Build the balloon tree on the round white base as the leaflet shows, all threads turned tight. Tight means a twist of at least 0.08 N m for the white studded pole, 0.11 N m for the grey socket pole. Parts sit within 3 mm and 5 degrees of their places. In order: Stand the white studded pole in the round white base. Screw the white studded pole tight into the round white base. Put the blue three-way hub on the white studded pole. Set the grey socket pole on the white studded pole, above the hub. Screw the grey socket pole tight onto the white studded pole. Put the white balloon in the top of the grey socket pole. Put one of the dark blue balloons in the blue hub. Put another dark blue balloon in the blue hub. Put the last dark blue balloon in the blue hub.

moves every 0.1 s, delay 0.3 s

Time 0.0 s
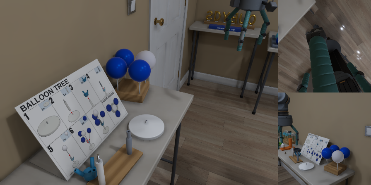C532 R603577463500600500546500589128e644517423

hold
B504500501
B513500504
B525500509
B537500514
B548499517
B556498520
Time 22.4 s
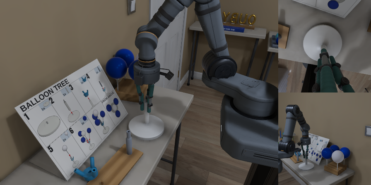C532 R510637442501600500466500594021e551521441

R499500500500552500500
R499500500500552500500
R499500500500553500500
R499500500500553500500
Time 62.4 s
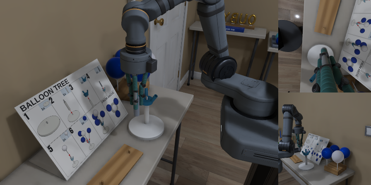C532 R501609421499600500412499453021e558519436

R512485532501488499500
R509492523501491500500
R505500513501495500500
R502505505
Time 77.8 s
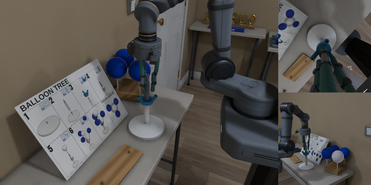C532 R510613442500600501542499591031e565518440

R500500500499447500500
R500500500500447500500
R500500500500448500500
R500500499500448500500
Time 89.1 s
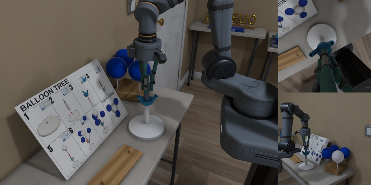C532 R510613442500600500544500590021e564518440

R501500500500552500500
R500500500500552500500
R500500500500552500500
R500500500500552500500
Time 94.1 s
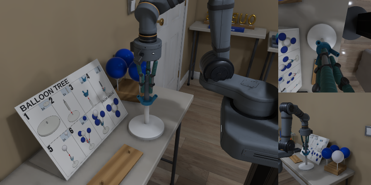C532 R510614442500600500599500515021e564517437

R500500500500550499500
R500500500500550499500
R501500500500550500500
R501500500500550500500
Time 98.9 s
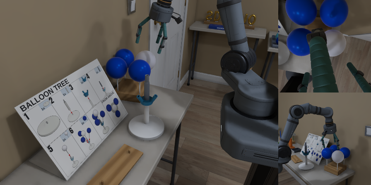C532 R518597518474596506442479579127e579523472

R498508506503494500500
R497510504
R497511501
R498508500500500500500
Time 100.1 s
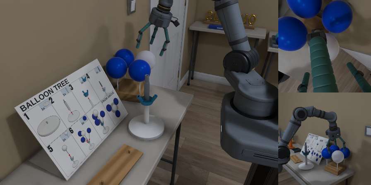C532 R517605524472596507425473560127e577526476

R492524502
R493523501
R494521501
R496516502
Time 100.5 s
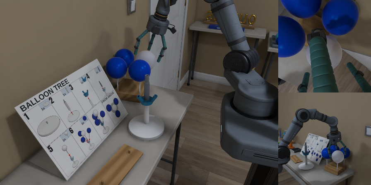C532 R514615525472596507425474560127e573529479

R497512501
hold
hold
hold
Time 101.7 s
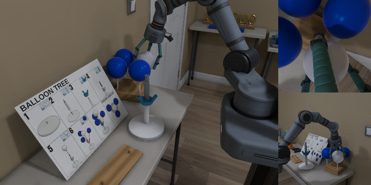C532 R511623526472596507425473560108e571531481

R500494501
R500486501
R500475500
R500468498
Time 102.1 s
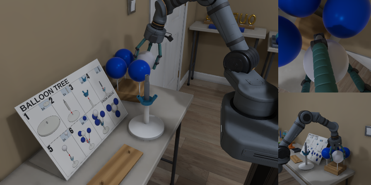C532 R511622526472596507425474560107e571531481

R503465495
R507467488500498500500
R514469477500497500500e521488483
R520470466500496500500
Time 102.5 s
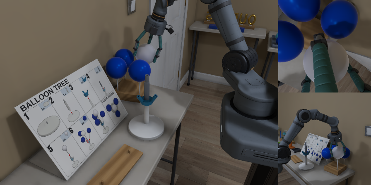C532 R512609525472596507425473560107e573528478

R523470459500495500500
R521470456499494499500
R514470454499494499500
R508470454499494499500
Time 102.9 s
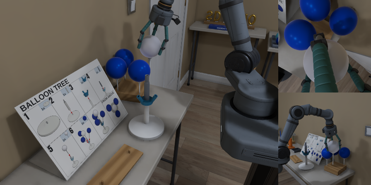C532 R519596512471595507422472556107e584521468

R503470452499494499500
R497470451498494499500
R492471452498494499500
R489471452499494499500
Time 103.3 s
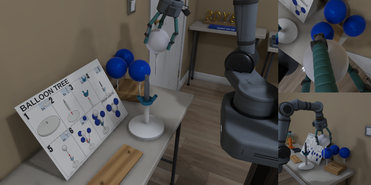C532 R524582492471595504417472549107e594517456

R486471451499494499500
R485471452499495500500
R485471453499494500500
R486470454499494500500
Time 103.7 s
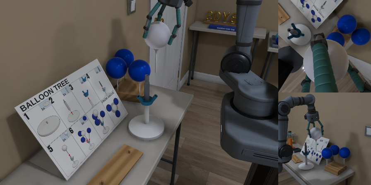C532 R519569472471596501413473542107e593517451

R485470456499494500500
R486472460500495500500
R489481469500496500500
R492491478499497500500
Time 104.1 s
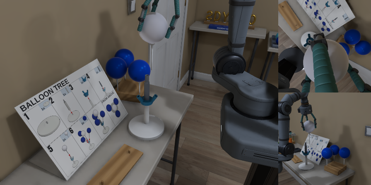C532 R513556452470596498410473535107e584517448

R496501489
R498508497
hold
R500502500
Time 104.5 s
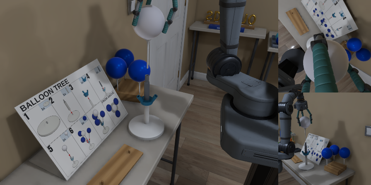C532 R509551442471596497409473531107e577517445

R500500500500500500500
hold
R500501500
R500505501
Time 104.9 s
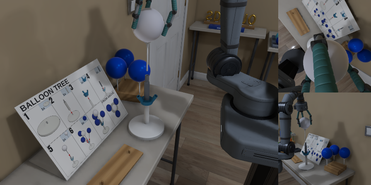C532 R509553442471596497409473531107e578517445

R500509501501500500500
R500510501
R500510500
R500511500
R500512500
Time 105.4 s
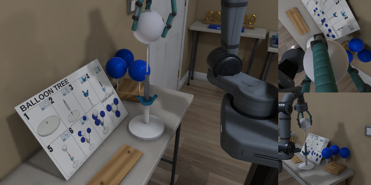C532 R509555442471596498409473531107e580517446

R500512500
R500512500
R500512500
R500510500
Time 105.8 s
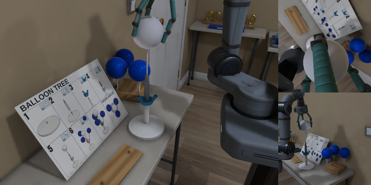C532 R509560442471596498409473531107e583517446

R500505500
R501502500
hold
hold
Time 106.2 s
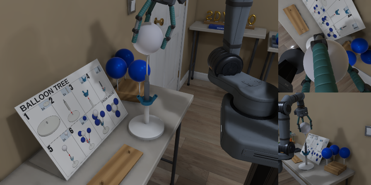C532 R509565442471596498409473531107e585517446

R499501500500500499520
hold
hold
hold
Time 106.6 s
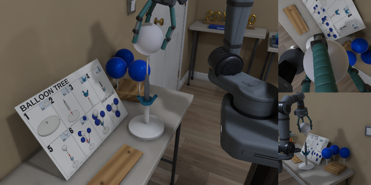C532 R509565443470596498409473531107e585517446

hold
hold
R500499500
R502494500
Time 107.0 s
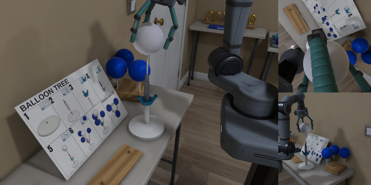C532 R509565443471596498409473531127e585517446

R505486500
R508473501
R511463502
R511463505
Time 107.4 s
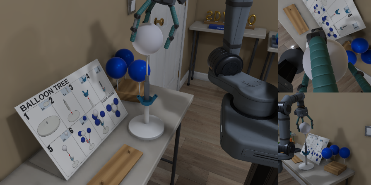C532 R510563442471596498409473531127e584517446

R507470509
R500484520500502500500
R493499532500504500500
R490512543500505499500
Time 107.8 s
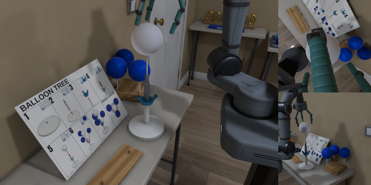C532 R514549444471596498409473531127e579517446

R488522548500505499500
R489531545500505500500
R491537541501506501500e513502515
R495541537501506501500
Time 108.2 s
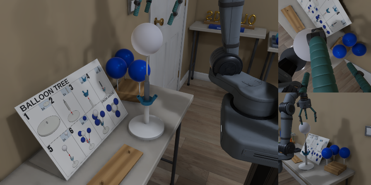C532 R511550459471596499411474536127e575518451

R498544534500506501500
R500546532500506501500
R503547531500506501500
R505547529500505501500
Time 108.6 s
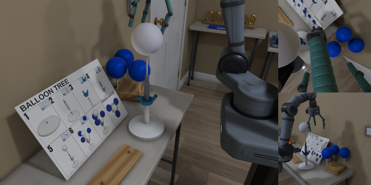C532 R509566476472596501414474543127e580519456

R505548528501505501500
R502544524501505501500
R500540518500504501500
R498529509
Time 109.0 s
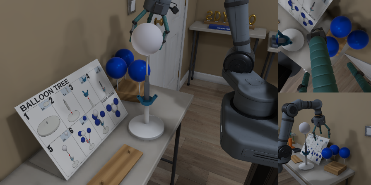C532 R510587489472596503417474550127e583520461

R497518503
R497509500
hold
hold
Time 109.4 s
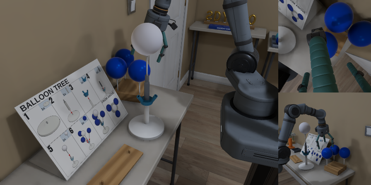C532 R510602496471596504420474554127e581521464

hold
R499504499
R496509500
R493516500
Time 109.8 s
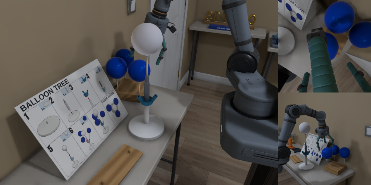C532 R509603496471596504420473554127e581522464

R491522500
R491524501
R492523501
R493523501
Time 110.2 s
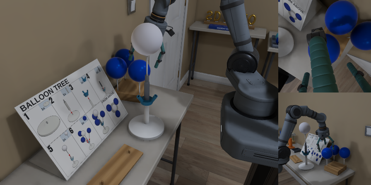C532 R507610496471596504420473554127e577523465

R494522501
R495517500e494508504
R497511500
R499505501
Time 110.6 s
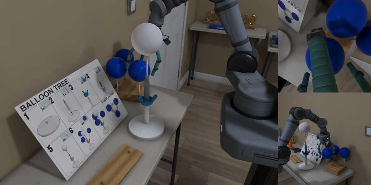C532 R503620497471596504420473554127e572526468

hold
hold
R500499500500500500478
hold
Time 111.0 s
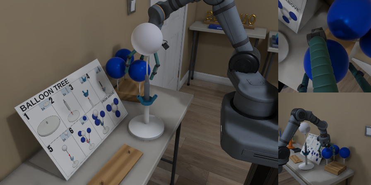C532 R503623497471596504420473554127e571528468

hold
hold
hold
hold
hold
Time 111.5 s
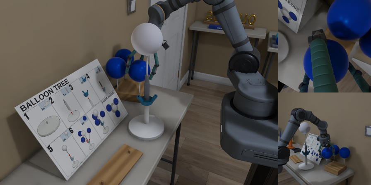C532 R503623497471596504420473554113e571528468

R500500500500500500497
R500500500500500500497
hold
hold
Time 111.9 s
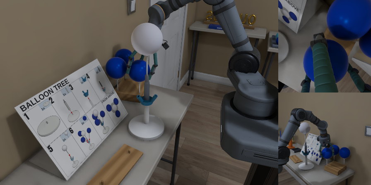C532 R503623497471596504420473554107e571528468

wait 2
R500494500
R500486500
R500476500
R499469499
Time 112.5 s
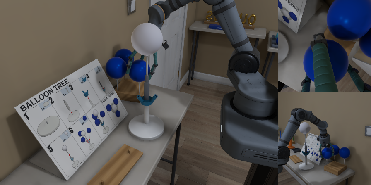C532 R503622497471596504420473554107e571527468

R495466496501500499500
R489468492502501498500
R478471484503501496500
R469475476504501494500
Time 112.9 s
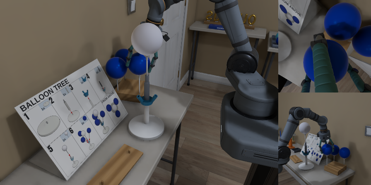C532 R502609496471596505420473554107e573524466

R465477468505501492500
R466477463505502492500
R467477461505502493500
R468478459505501493500
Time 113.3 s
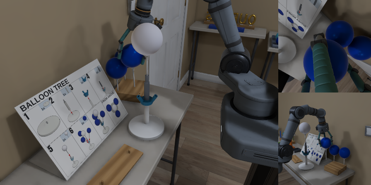C532 R490597487479597510419477553107e561525460

R470480457506501492500
R473480455506501492500
R479481451506501492500
R487483449506502492500
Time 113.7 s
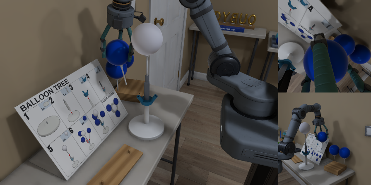C532 R477587470490598517418482554107e541528448

R497486446506502492500
R506489446506501492500
R515491447506501492500
R519494451506501492500
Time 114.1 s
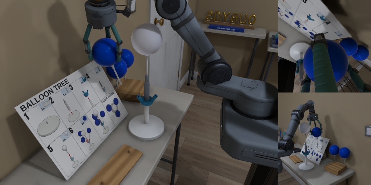C532 R471580448502597525417487555107e523532429

R519499462505501493500
R516504473504501495500
R512508489502500497500
R508510500
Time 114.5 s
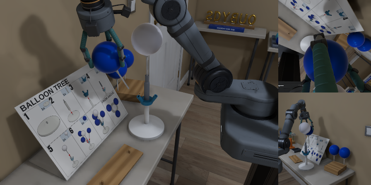C532 R477577428512594532417491556107e522531411

hold
R501503501
hold
hold
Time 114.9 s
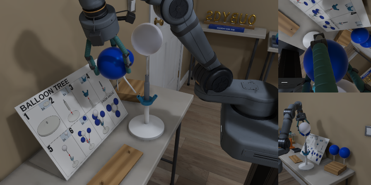C532 R481580425514593534417492556107e525529411

R502503503499500500500
R504507504
R505508504
R505508503
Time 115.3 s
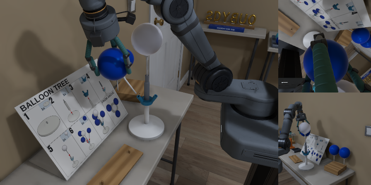C532 R481580425514593534417492556107e526529412

R505509503499500500500
R505510503
R505511504
R505511504
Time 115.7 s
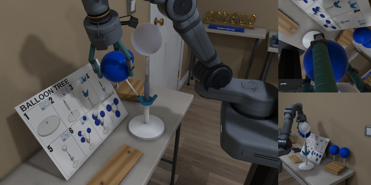C532 R483584427514593533417493556107e529528416

R504510503
R504509503
R503505502
hold
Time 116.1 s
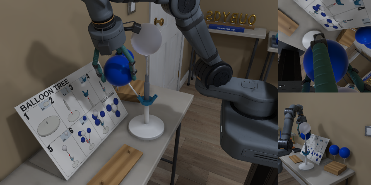C532 R485589428514593533417493556107e531527419

hold
hold
R500501501500500500520
hold
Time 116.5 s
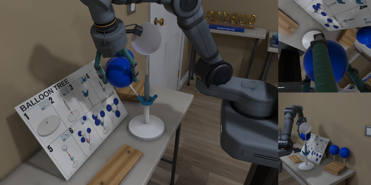C532 R486590429514593533417493556107e532527420

hold
R500500499
hold
hold
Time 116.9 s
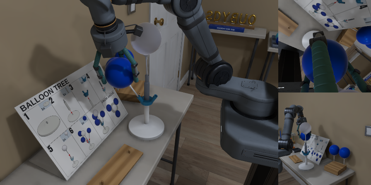C532 R486590429514593533417493556122e532527420

R499497499
R499491497
R497482494
R496472491
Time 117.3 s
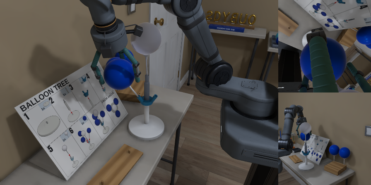C532 R486590429514593533417493556127e532527420

R496471489
R496478491
R498487495
hold
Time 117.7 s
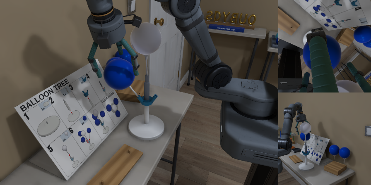C532 R485580425513594532417493556127e529527414

hold
hold
hold
R499498500
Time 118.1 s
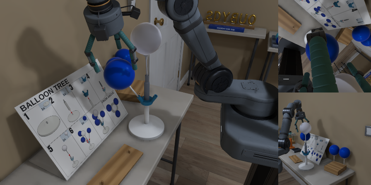C532 R484576424514594533417493556127e528527411

R500492500e499492499
R500485499e500483500
R500477500e499478499
R500473500e498479497
